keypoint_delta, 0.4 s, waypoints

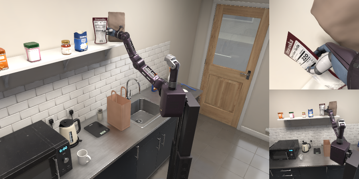R -255 366 1854, -95 -11 -29, -28 -8 96, 29, tips 12 14 104, 18 54 105, 3 57 105, -11 59 102, -23 54 91. Camera 1316, 2 45 89, 100 -4 0

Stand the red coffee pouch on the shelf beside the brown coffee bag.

R493518511493495523503497497t500516497i500491497m500499499r500498500l500499500
